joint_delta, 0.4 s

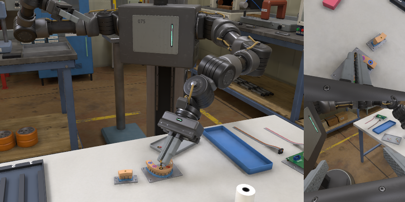R joints 75 63 -26 122 -66 51 -97, 379 -227 340, -8 90 -42, 99 13 10, 110. L joints 80 29 -78 63 -45 -14 89, 804 216 50, 67 -30 -68, -40 -92 1, 5. Torso joints 606. Camera 1464 377 480, -89 -26 -37, -28 96 0

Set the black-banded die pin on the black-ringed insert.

L495498499496506500496499
